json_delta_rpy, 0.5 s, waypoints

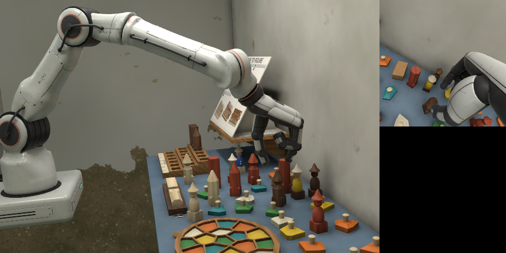R 752 -194 137, -1 19 -98, 100 5 0, 26, tips 21 34 176, 21 100 178, 9 61 105, -14 57 93, -30 56 85. Base. Camera 399 -1310 433, 11 98 -17, 99 -12 -8

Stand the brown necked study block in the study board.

{"arm": {"position": {"x": 0.7, "y": 0.1, "z": -83.3}, "thumb": {"thumb_x": 0.1, "thumb_y": 0.0, "thumb_z": 0.0}, "index": {"index_x": 0.6, "index_y": -0.2, "index_z": -0.2}, "middle": {"middle_x": -0.3, "middle_y": 0.5, "middle_z": -0.2}, "little": {"little_x": 0.3, "little_y": 0.1, "little_z": 0.0}}, "base": {"forward": 0.1, "left": -0.2, "turn_left": 0.0}}
